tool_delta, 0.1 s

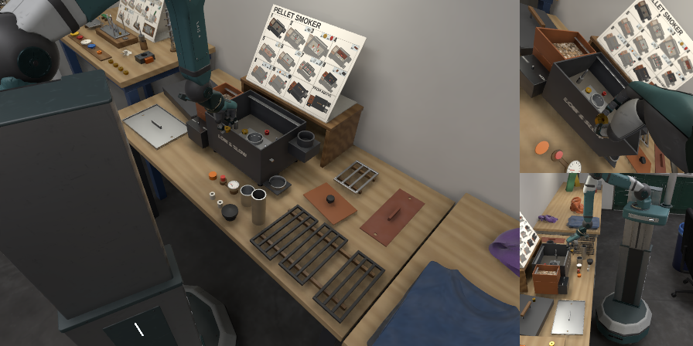R -105 696 916, 0 100 0, 62 0 79, 9, tips 15 30 124, 15 63 125, 6 45 62. Base. Camera 1658, 1 70 71, 100 -1 0

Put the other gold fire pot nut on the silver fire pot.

R480548497500500504491t502515495i502486496m500500501 B500500500
